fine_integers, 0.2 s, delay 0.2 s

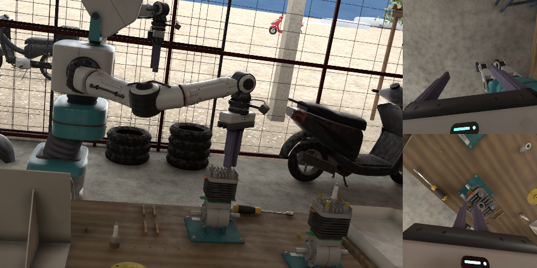R 532 -435 226, 0 0 -100, -79 -61 0, 17. L 324 299 416, 0 0 -100, 0 -100 0, 128. Base. Camera 152 -1718 638, 20 95 -24, 98 -17 14
53183,-43542,22638,-28158,13900,3,1735,32389,29879,41633,31414,8,7,12800,0,0,0

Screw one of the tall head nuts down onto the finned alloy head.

53165,-43524,22632,-30301,8241,-23,414,32373,29902,41642,31415,9,6,12800,18,0,0
